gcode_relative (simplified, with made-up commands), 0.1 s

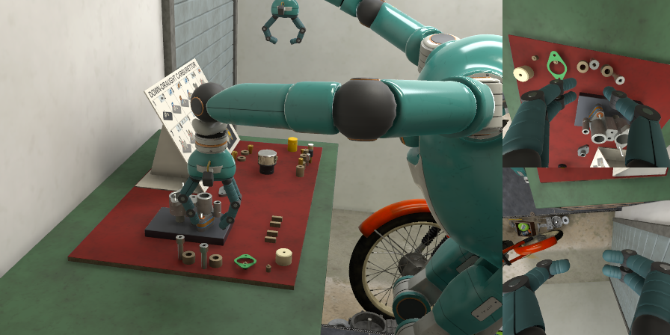R 540 -526 297, 1 0 -100, 100 1 1, 42, tips 0 -30 129, 12 29 130, -12 29 130. L 550 353 106, 0 -1 -100, 99 12 0, 40, tips 0 34 146, 12 -22 147, -12 -22 147. Base. Camera 303 1259 610, 17 -91 -39, -98 -19 2

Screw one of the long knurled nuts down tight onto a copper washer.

T1 G91 G1 X0.0 Y0.0 Z0.0 A0.0 B0.0 C0.0 S42.0
T2 G91 G1 X1.8 Y3.3 Z-0.6 A0.0 B0.0 C0.2 S27.7
